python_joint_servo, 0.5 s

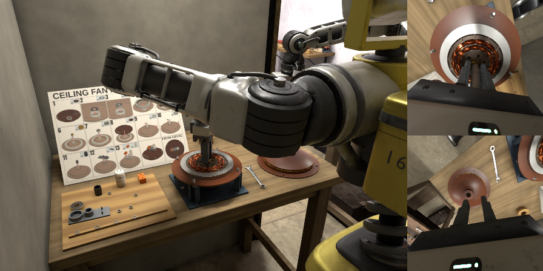R joints 114 40 -113 112 -76 77 -91, 402 -149 208, 1 0 -100, 38 93 0, 28. L joints 98 29 -114 98 -86 69 -69, 443 115 100, 0 0 -100, -70 71 0, 22. Torso joints 430. Base. Camera -254 493 542, 80 -42 -42, -47 -88 -1
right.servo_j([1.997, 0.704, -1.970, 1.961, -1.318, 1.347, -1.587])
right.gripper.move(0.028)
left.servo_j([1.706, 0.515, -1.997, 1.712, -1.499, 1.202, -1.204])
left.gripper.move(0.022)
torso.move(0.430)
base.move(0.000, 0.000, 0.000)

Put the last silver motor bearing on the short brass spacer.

right.servo_j([1.997, 0.704, -1.970, 1.962, -1.319, 1.347, -1.587])
left.servo_j([1.729, 0.520, -1.982, 1.719, -1.478, 1.226, -1.208])
left.gripper.move(0.037)
